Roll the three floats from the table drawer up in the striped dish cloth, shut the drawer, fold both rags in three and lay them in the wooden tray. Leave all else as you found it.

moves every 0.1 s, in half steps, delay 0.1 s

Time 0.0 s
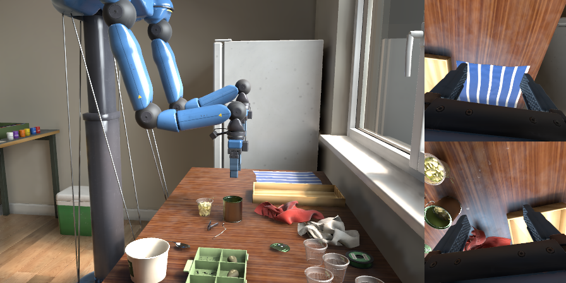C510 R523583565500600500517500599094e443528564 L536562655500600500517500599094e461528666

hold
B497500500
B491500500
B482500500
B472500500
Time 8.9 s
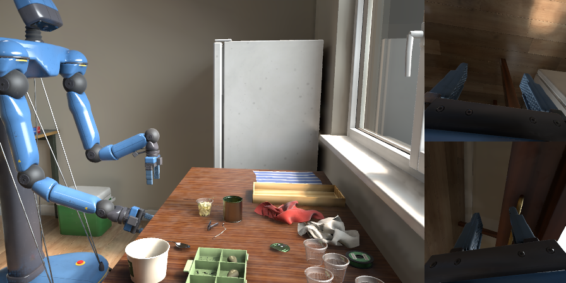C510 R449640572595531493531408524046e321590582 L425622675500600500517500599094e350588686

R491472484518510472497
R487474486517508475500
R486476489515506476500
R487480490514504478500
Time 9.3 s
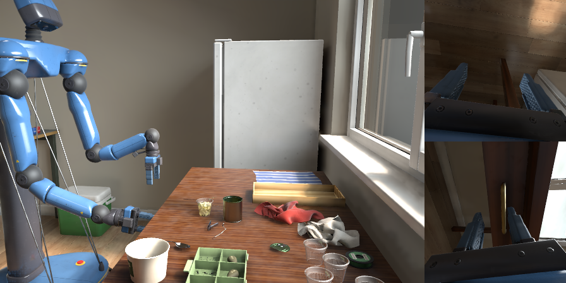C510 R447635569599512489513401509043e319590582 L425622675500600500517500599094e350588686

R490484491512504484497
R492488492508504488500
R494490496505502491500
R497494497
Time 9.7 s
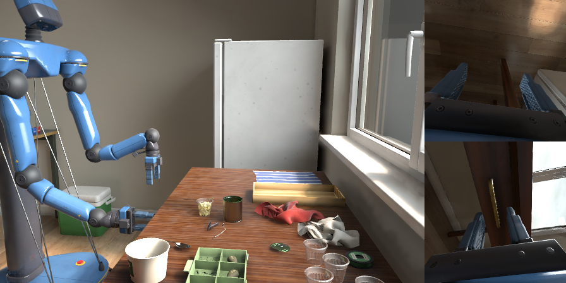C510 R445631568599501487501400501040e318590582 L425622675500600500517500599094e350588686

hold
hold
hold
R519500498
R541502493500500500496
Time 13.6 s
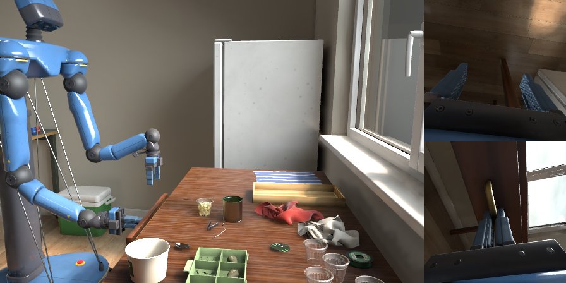C510 R431632568599501487501400500010e303590583 L426622675500600500517500599094e350588686

R431492511
R435492511
R443492510
R451492508
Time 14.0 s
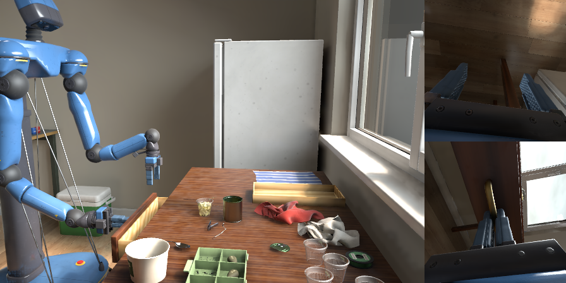C510 R420632569599501487501400500010e294589584 L426622675500600500517500599094e350588686

R461492506
R468492507
R478492505
hold
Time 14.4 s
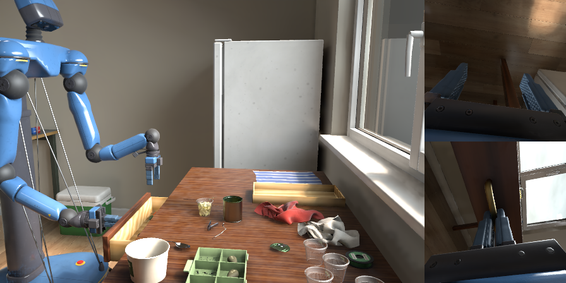C510 R414632570599501487501400500010e289588584 L426622675500600500517500599094e350588686

hold
R483492505
R476492506
R468492507
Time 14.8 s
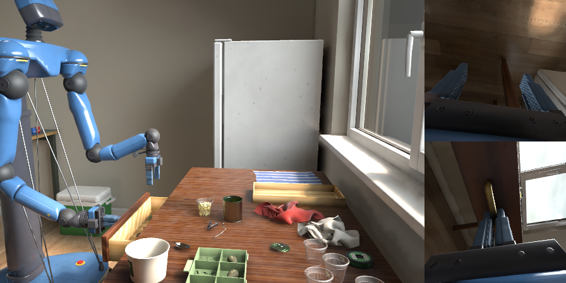C510 R413632570599501487501400500010e288588585 L426622675500600500517500599094e350588686

R462492508
R456492509
R451492508
R451492508
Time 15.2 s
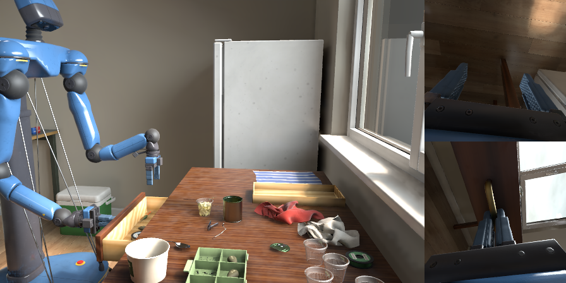C510 R407632571599501487501400500010e284586585 L426622675500600500517500599094e350588686

R452492510
R452492510
R452492510
R456492509
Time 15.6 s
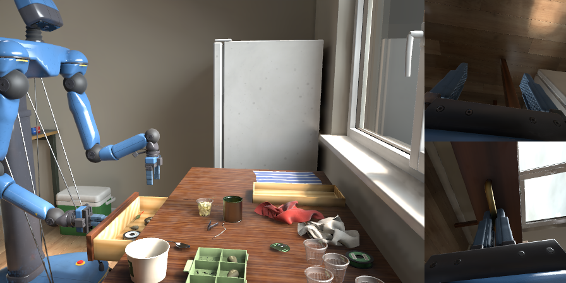C510 R399632572599501487501400500010e276584585 L426622675500600500517500599094e350588686

R460492509
R468492507
R475492507
R481492506
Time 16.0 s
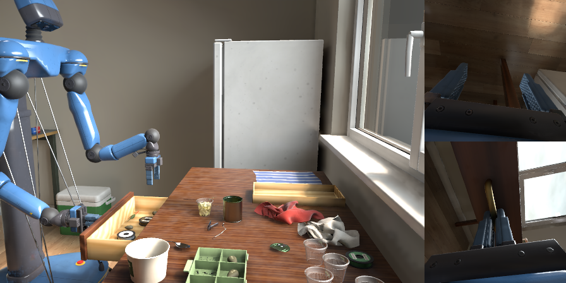C510 R394632573599501487501400500010e273582585 L425622675500600500517500599094e350588686

hold
hold
L497490499498504496500
L498482495499510492500
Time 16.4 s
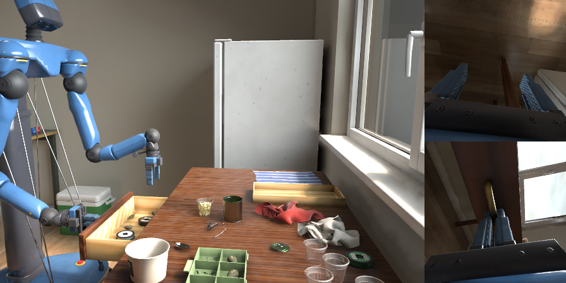C510 R394632573599501487501400500010e273582585 L426622674501600500518500598094e349588686

L497472488498516490500
L496464480496522486500
L495458474494526485500
L493456470493528484500
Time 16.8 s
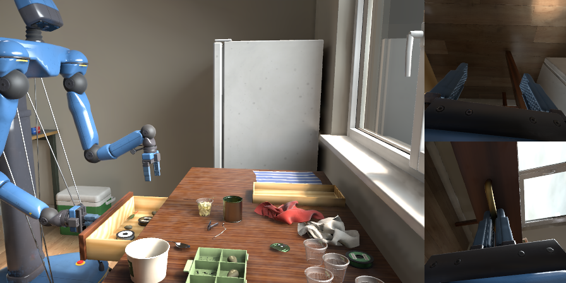C510 R394632573599501487501400500010e273582585 L425616671509600497531500595094e348588685

L492460466493528484500
L491464460494530485500
L490468458494530487500
L490470458493530490500
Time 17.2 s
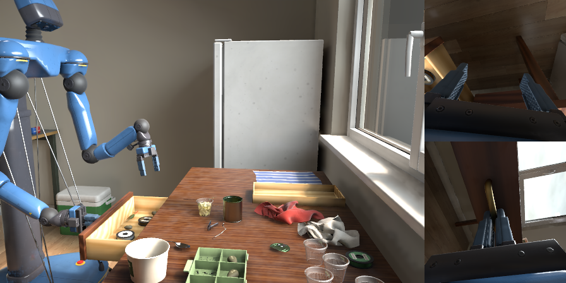C510 R394632573599501487501400500010e273582585 L424607662519598489552500586094e345589685

L489472455491530491500
L486476449491532491500
L482478445492532492500
L481480443492532492500
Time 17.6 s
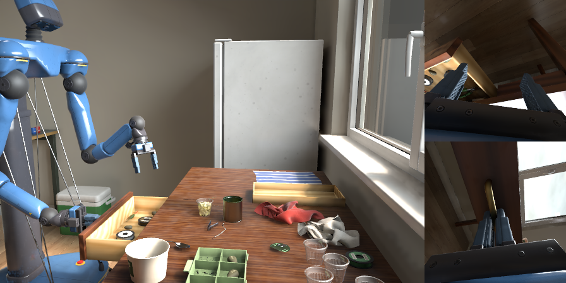C510 R394632573599501487501400500010e273582585 L421602649521595478573500569094e344589683

L482484445492530492500
L483488451493526494500
L486490463495520498500
L491494474496514500500
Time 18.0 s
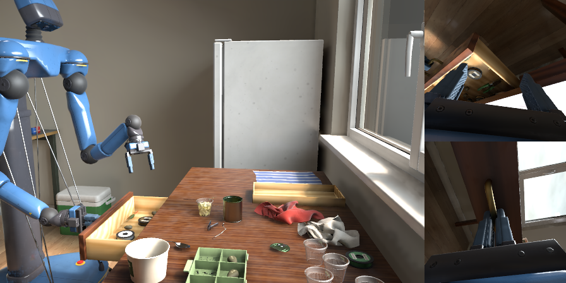C510 R394632573599501487501400500010e273582585 L418599638519593470585499553094e345588682

L493496488
hold
L496498502
hold
hold
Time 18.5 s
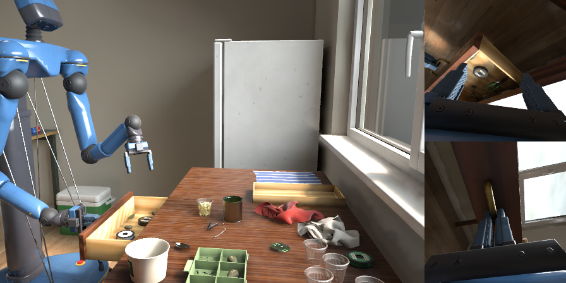C510 R394632573599501487501400500010e273582585 L418599636518593468586500550094e345588682

hold
L495496504
L493494505
hold
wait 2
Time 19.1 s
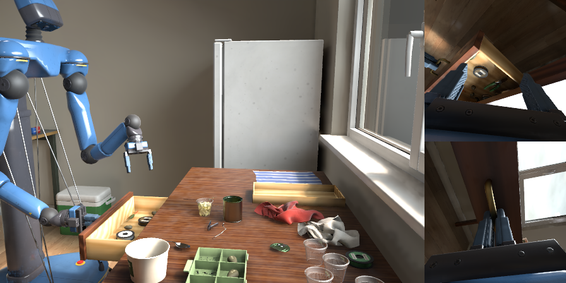C510 R394632573599501487501400500010e273582585 L417599637518593468586500550094e345588682

R489492505 B499500500
R491492504 B498500500
R495492504 B496500500
R499492503 B494500500
R503492503 B492500500
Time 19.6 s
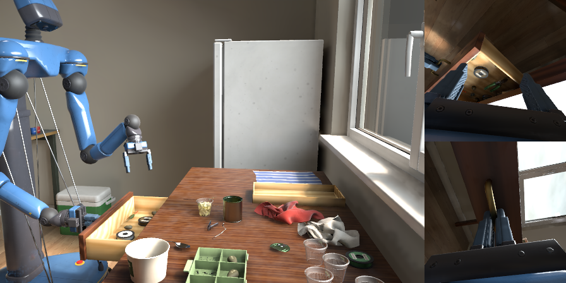C510 R394632573599501487501400500010e272582585 L416599637518593468586500550094e344588682

R507492501 B491500500
R510492502 B489500500
R512492501 B488500500
R515492500 B487500500
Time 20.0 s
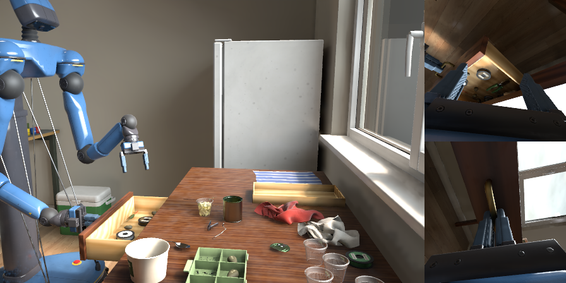C510 R394632573599501487501400500010e271584586 L412599638518593468586500550094e340588682

R515492500 B486500500
R518492501 B485500499
R520492500 B485500499
R519492498 B485500500
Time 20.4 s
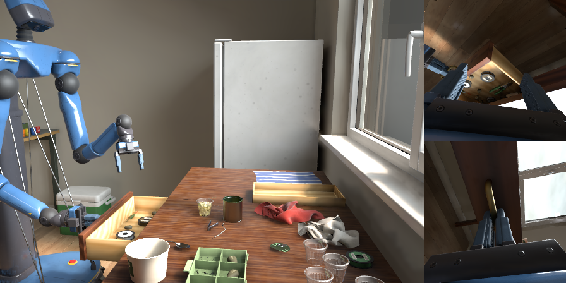C510 R394632573599501487501400500010e270585587 L406599639518593468586500550094e334588683

R519492498 B484500500
R522492499 B484500500
R519492498 L496498502 B485500500
R517492499 B485500500
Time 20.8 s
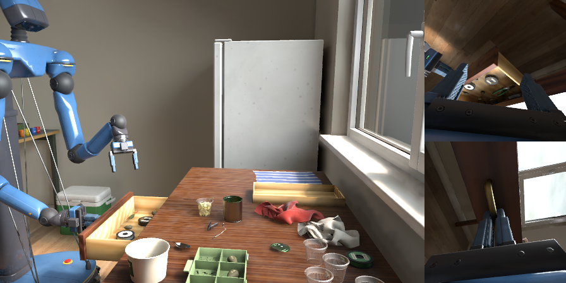C510 R394632573599501487501400500010e269587588 L399599640518593468586500550094e327588685

R517492499 B486500499
R515492500 B487500500
R513492499 B488500500
R511492500 B489500500
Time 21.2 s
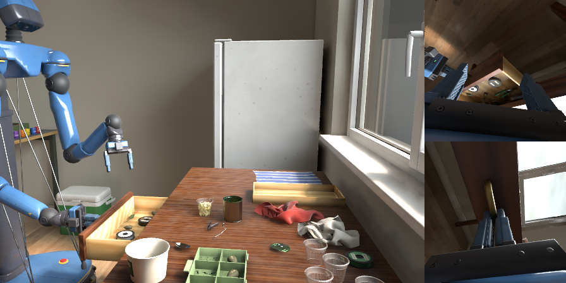C510 R394632573599501487501400500010e268588589 L393599641518593468586500550094e321588686

R507492501 B491500500
R503492501 B493500500
R499492503 B494500500
R496492502 B496500500
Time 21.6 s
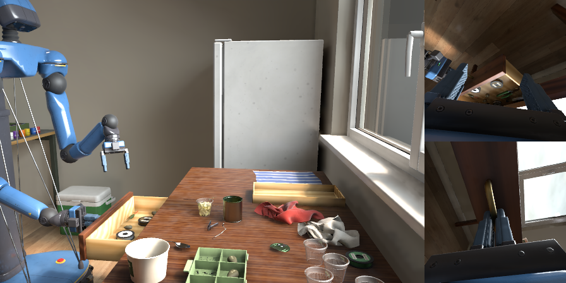C510 R394632573599501487501400500010e268589589 L389599641518593468586500550094e316588687

B498500500
hold
hold
R492496501500500500500
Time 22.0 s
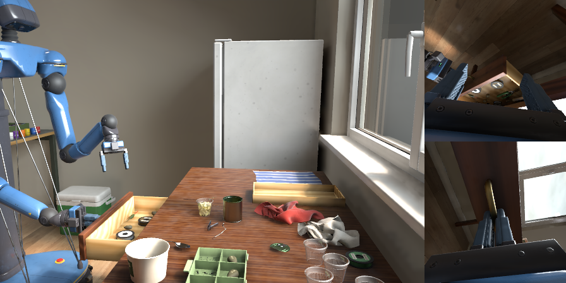C510 R394632573599501487501400500010e268589589 L388599642518593468586500550094e316588687

R486496502
R476496504
R465496505
R459496505
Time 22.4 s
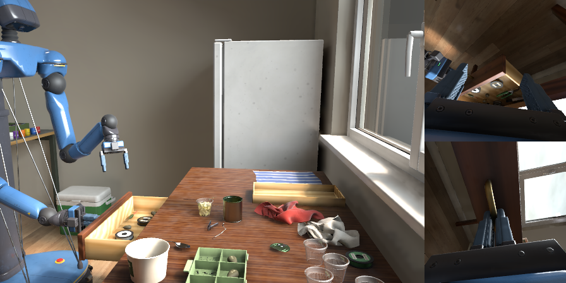C510 R392632573599502487502400500010e267589589 L388599642518593468586500550094e316588687

R457496506
R457496506
R457496506
R457496506
